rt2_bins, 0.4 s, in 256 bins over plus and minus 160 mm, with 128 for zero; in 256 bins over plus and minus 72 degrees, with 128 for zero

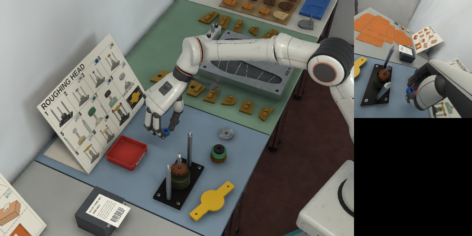R 666 266 150, 0 0 -100, 21 98 0, 18, tips 22 46 176, 34 85 178, 9 85 178, -14 60 80, -31 59 72. Base. Camera -92 1006 1350, 47 -49 -73, -72 -69 0

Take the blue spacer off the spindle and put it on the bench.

0 135 125 59 128 128 146 248 127 128 127 128 128 128 128 128 128 128 128 128 128 128 128 128 128 128
